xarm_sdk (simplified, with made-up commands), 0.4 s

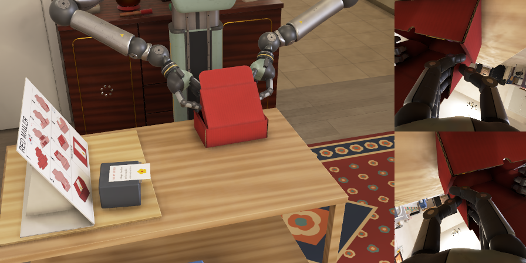R 537 -112 107, 69 48 -53, -40 88 27, 0, tips 0 -5 142, 23 -10 139, 0 9 147, -23 7 147. L 525 88 106, 74 -40 -54, 29 91 -28, 0, tips 0 5 142, 23 1 143, 0 -9 147, -23 -10 146. Base. Camera 2075 -400 934, -85 15 -51, 19 98 -2
right.set_servo_cartesian([536.9, -112.0, 107.3, 152.9, 53.1, -177.9])
right.set_gripper_position(0)
right.move_thumb(0.0, -4.7, 142.3)
right.move_index(23.0, -10.0, 139.3)
right.move_middle(0.0, 8.9, 147.2)
right.move_ring(-23.0, 7.4, 146.6)
left.set_servo_cartesian([524.6, 88.4, 105.8, -152.3, 52.5, -174.9])
left.set_gripper_position(0)
left.move_thumb(0.0, 5.1, 142.5)
left.move_index(23.0, 0.6, 143.2)
left.move_middle(0.0, -8.9, 147.0)
left.move_ring(-23.0, -9.5, 146.5)
base.move(0.0, 0.0, 0.0)

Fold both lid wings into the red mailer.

right.set_servo_cartesian([538.9, -113.9, 103.9, 152.6, 52.5, -178.5])
right.move_thumb(0.0, 13.3, 132.3)
right.move_index(23.0, -9.6, 139.3)
right.move_middle(0.0, -14.3, 134.6)
right.move_ring(-23.0, -14.6, 135.6)
left.set_servo_cartesian([526.0, 90.3, 103.7, -151.6, 52.0, -174.1])
left.set_gripper_position(4)
left.move_thumb(0.0, 7.1, 142.6)
left.move_index(23.0, -0.9, 142.9)
left.move_middle(0.0, -10.5, 146.7)
left.move_ring(-23.0, -10.9, 146.7)
base.move(0.1, 0.1, 0.0)
